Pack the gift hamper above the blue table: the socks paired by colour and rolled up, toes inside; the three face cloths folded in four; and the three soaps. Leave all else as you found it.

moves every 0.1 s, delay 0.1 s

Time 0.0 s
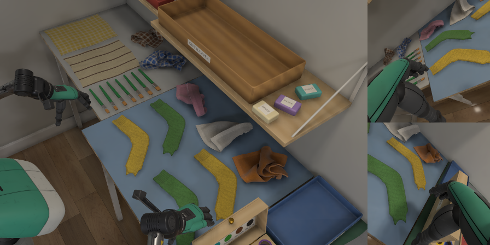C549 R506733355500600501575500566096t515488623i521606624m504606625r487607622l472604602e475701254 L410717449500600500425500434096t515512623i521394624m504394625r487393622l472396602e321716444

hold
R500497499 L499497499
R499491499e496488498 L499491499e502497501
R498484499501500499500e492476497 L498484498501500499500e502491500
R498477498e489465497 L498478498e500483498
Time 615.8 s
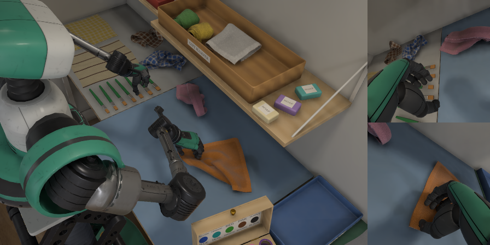C549 R507768447500600501596500527031t515524624i521570625m504570626r487570622l472573610e502697358 L461737504500600499455500411041t515481624i521425626m504425625r488424622l472423609e372658502

R479502512499503500500m499500500
R479501512500503500500
R479502512500503500500i499499500
R479502512500503500500
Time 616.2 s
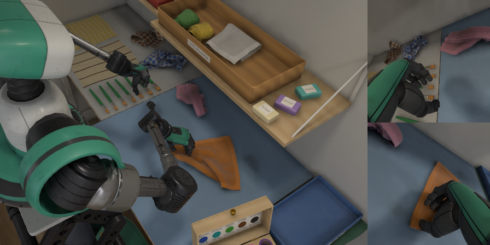C549 R498768453500600500598500522030t514525625i521569625m503570625r487570622l472573610e495699366 L461737504500600499455500411041t515481624i521425626m504425625r488424622l472423609e372658502

R479501512500503501500t501498500
R479501512500503501500
R480502512500503500500t502498500m501500499
R480501512500503500500
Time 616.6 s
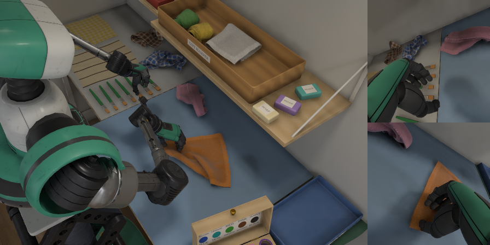C549 R489768458500600500598500517030t515524624i520569625m504570625r487570622l472573610e489701373 L461737504500600499455500411041t515481624i521425626m504425625r488424622l472423609e372658502

R479501512500503500500i501500501
R480501512500503500500
R484501509500503500500m500500501
R488501506
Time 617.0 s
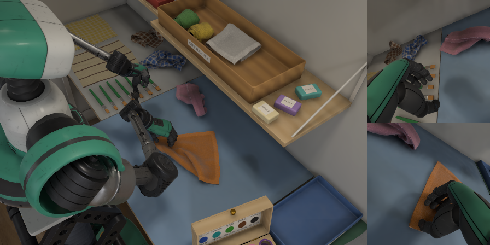C549 R482768462500600500599500513031t516524624i521569626m504570625r487570622l472573610e483701379 L461737504500600499455500411041t515481624i521425626m504425625r488424622l472423609e372658502

R493501503
Ri500500499
Rt500498501
hold
Ri500501500m499500500
R500498500
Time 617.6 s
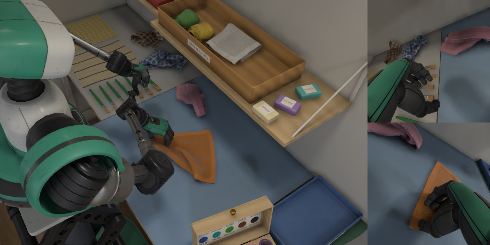C549 R480768463500600500599500513031t516524625i521570625m504570625r487570622l472573610e481701380 L461737504500600499455500411041t515481624i521425626m504425625r488424622l472423609e372658502

R500494500t499496500i500502500m500501500r500502500l500501500
R500488500m500502500
R501485500500499500500t500499499
R503485500500493500500m500501500l500501500 L500500499501499500500
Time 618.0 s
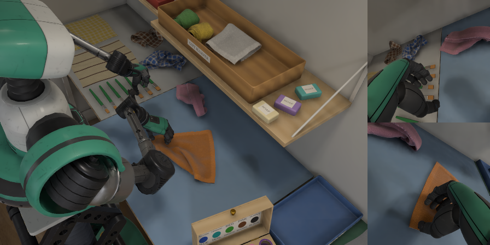C549 R480764463500600500599500513036t515520625i521571625m504571625r487572622l472574610e483701379 L461737504500600499455500411041t515481624i521425626m504425625r488424622l472423609e372658502

R506487499499487500500r500501500
R513489498499483500500 L501501497500499500500
R518489498500482500500i500501500m500501500l500501500e527490484 L501501496500499500500
R522490497500482500500 L501502494e507499501
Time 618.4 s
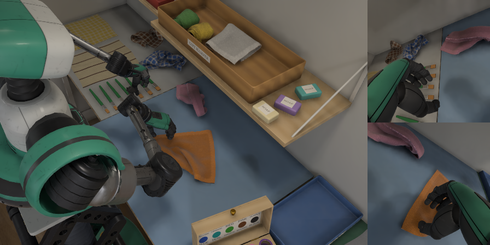C549 R484759463500600500595500532036t515521624i521572625m504572625r487573622l472574610e492698374 L461737503500600500456500410041t515481624i521425626m504425625r488424622l472423609e373658502

R525491497500482500500 L502503494500499501500
R526492498500482500500 L502502494
R525494498500481500500t500499500m500501500r500501500l500501500 L502503492500499500500
R522496498500481500500 L502503491501498500500
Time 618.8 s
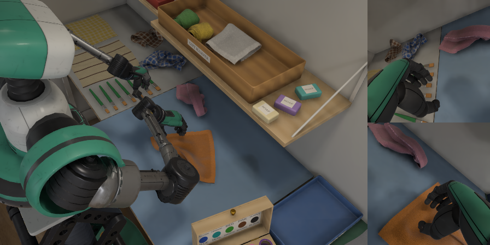C549 R493756462500600500585500553037t515521624i521573625m504573625r487573622l473575610e499695368 L462738501500600500457500410041t515481624i521425626m504425625r488424622l472423609e375658503

R520498499500482501500 L503504491501497500500
R519499499500482501500 L504505488500497500500
R519500499500482500500i500501500 L506506486500496500500
R518500498500482500500 L508506483500496500500
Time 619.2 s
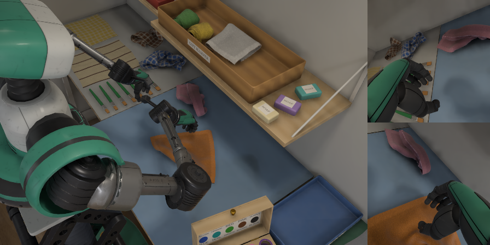C549 R503755462500600500565500576038t515521624i521573625m504574625r487574622l473576610e507689360 L463741496500600500461500408041t515481624i521425626m504425625r488424622l472423609e381661503

R518500498500482500500t500499500r500501500l500501500e512486491 L509507481500496500500
R517500499500482500500 L509508479500496500500
R517500500500482500500i500501500m500501500 L509509478500496500500
R515500500500481501500 L509509478500496500500
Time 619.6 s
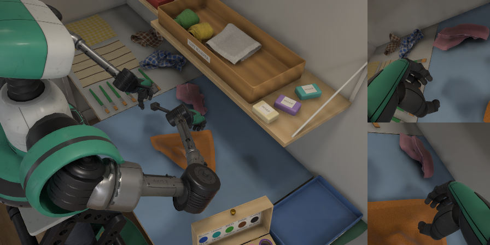C549 R509755461500600499546500589039t515520624i521574625m504574625r487574622l473576610e511685357 L467743489500600501466500406041t515481624i521425626m504425625r488424622l472423609e388664503

R515499500500481501500 L509509478500496500500e526510495
R514500501500482500500 L509509477500496500500
R513501502500482500500 L509510478500495500500
R512501503500481500500 L508511478500495500500
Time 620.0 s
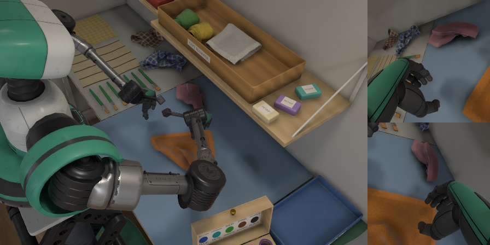C549 R516755462500600499517501599040t515520624i521574625m504574626r487575622l473577610e514680358 L471748479500600501473501404041t515481624i521425626m504425625r488424622l472423609e401670500

R512502503500481500500 L507511477500495500500
R511503503500482500500 L506511477500495500500
R511504503500482500500 L506512477500494500500e522513487
R510506503500481500500 L506513476500494500500e522513486
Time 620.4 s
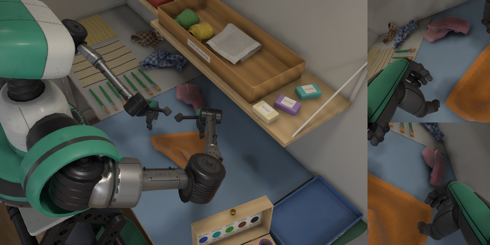C549 R521756463500600499491501600040t515520624i521574625m504574626r487575622l473577610e512680362 L474753469500600501480501402041t515481624i521425626m504425625r488424622l472423609e410677495

R509506504500481500500 L506513476500495500500
R507505504500485500500 L504512480500496500500
R504503503501489500500 L503508486500497500500
R502502501 L502504492
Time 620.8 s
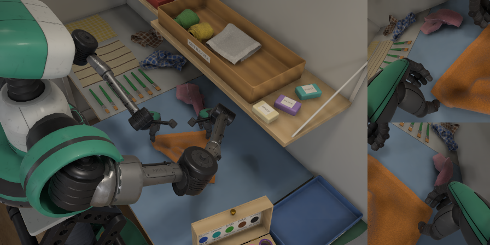C549 R525759464499600499469501595040t515520624i521574625m504574626r487575622l473577610e509682369 L477758461500600501487501401041t515481624i521425626m504425625r488424622l472423609e416681491

R500501500500498499500
hold
hold
R501501500500499500500 L501502502500498500500t500499500i500501500r500501500
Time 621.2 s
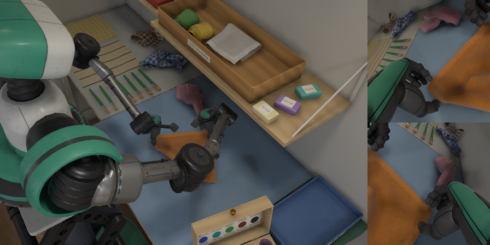C549 R525759465500600500464500593040t515520624i521574625m504574626r487575622l473577610e507682370 L477759459500600501488501401041t515481624i521425626m504425625r488424622l472423609e417682489

R502504500 L503505503500496499500r500502500l500501500
R502507501500498500500 L504507504500493499500t500495499i500503499m500502499
R503508501500498500500 L504509505499492500500t500499500i500501500m500501500
R502509500500498500500 L503510504499492500500m500501500
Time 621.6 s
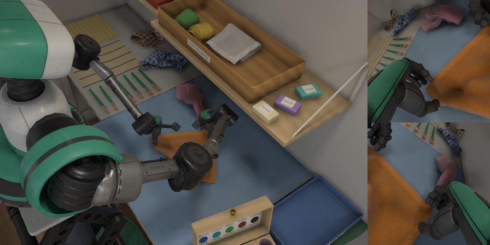C549 R526761465500600500462500593040t515520624i521574625m504574626r487575622l473577610e505683374 L478761460500600500495500400037t515478624i521427625m504426625r488426622l472424609e418684488

R501509500 L502509502500494500500
R501508500500499500500 L500509501
R500507500 L499508500
R500506500 L500506500
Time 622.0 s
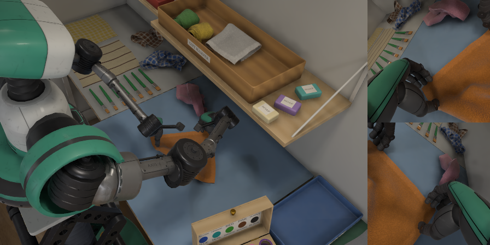C549 R526765465500600500460500592040t515520624i521574625m504574626r487575622l473577610e502684377 L479765461500600500502500400038t515480624i521427626m504426625r488426622l472424609e418687486

R499504501 L500504500
R500502500
hold
hold
